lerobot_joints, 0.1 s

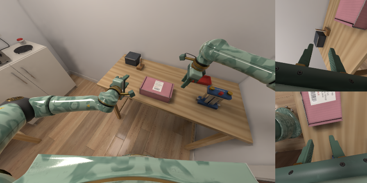R joints 81 50 -81 95 115 -98 2, 505 -250 999, 5 15 -99, 95 -30 0, 40. L joints 58 40 -88 120 3 -76 17, 513 80 1001, 91 -28 -31, -29 10 -95, 40. Torso joints 381. Base. Head 2 53. Camera 126 3 1409, 60 2 -80, 4 -100 0
{"right_j1.pos": 81.1, "right_j2.pos": 50.0, "right_j3.pos": -80.5, "right_j4.pos": 95.1, "right_j5.pos": 115.2, "right_j6.pos": -97.7, "right_j7.pos": 1.6, "right_grip.pos": 36, "left_j1.pos": 57.6, "left_j2.pos": 39.5, "left_j3.pos": -87.8, "left_j4.pos": 120.2, "left_j5.pos": 3.3, "left_j6.pos": -75.7, "left_j7.pos": 16.6, "left_grip.pos": 36, "t1.pos": 380.6, "forward.pos": 0.0, "left.pos": 0.0, "turn_left.pos": 0.0, "pan.pos": 2.0, "tilt.pos": 53.0}

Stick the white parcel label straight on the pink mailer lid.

{"done": true}
